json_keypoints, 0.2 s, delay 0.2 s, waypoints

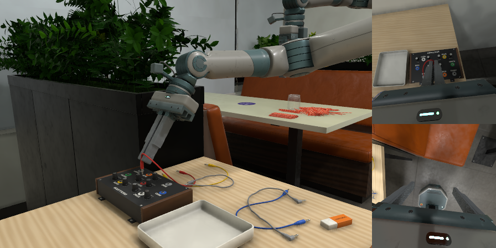R 600 64 261, 0 0 -100, 0 -100 0, 128. L 626 734 102, 4 60 -80, 100 -6 1, 4. Camera 63 1164 337, 69 -69 -22, -71 -70 -2
{"right": {"points": [599.8, 64.2, 381.5, 599.6, 138.0, 261.3, 599.6, -10.0, 261.6]}, "left": {"points": [621.1, 662.4, 198.2, 637.8, 733.5, 102.3, 614.1, 734.8, 102.1]}}

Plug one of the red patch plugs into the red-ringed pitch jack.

{"right": {"points": [599.4, 64.0, 381.5, 599.4, 137.9, 261.4, 599.4, -10.1, 261.6]}, "left": {"points": [622.3, 663.4, 194.5, 637.3, 734.3, 98.3, 617.4, 735.6, 98.3]}}
